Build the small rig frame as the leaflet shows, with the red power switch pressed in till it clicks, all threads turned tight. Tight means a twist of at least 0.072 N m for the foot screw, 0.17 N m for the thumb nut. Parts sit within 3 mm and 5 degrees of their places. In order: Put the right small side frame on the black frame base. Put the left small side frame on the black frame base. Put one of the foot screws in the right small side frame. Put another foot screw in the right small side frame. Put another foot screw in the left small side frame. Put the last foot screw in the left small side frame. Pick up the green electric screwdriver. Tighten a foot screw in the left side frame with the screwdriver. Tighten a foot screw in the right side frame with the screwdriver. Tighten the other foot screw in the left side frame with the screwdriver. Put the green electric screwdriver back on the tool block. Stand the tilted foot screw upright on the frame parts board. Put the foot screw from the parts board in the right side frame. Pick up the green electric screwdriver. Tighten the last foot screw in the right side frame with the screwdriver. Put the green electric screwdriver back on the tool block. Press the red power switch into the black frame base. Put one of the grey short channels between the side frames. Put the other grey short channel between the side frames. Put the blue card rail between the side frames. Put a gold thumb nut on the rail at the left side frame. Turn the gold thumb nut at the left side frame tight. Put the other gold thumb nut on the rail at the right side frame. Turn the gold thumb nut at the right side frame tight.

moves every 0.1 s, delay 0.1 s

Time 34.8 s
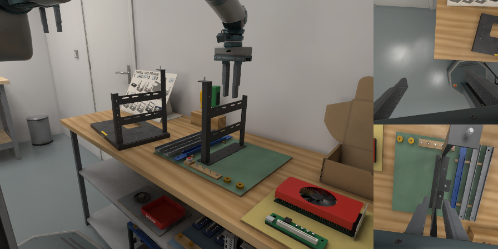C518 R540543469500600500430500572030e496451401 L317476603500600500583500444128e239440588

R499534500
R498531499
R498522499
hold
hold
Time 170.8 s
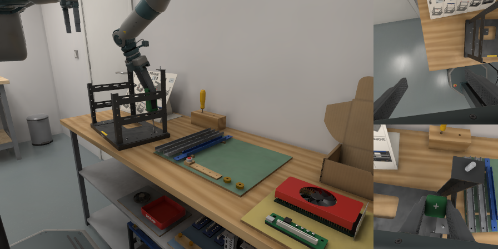C518 R460547524535592519560493420041e485444455 L343477608500600500570500429128e263439609

hold
hold
hold
hold
hold
hold
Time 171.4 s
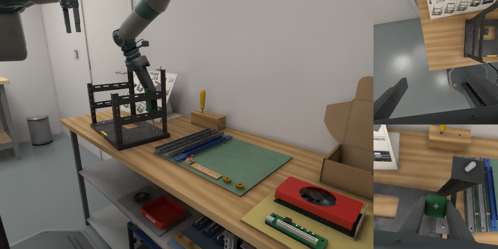C518 R460547524535592519560494420041e485444455 L343477608500600500570500429128e263439609

hold
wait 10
R499497498
R499494498500499501500
R499493499499496501500
R499491499499493501500
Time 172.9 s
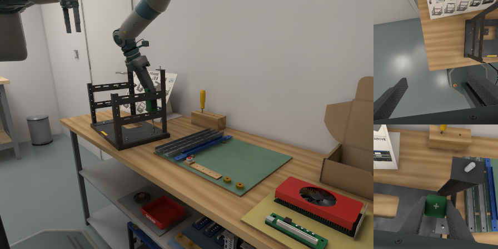C518 R460547524534592519561494421041e485444454 L343477608500600500570500429128e263439609

R499490499499493501500
R499488498
R499486498500498500500
R500485498
R500487499
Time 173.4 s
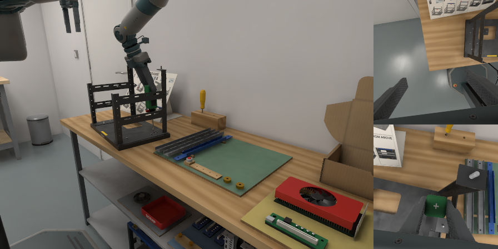C518 R459544524532592521566494425041e485441452 L343476608500600500570500429128e263439609

hold
hold
hold
hold
hold
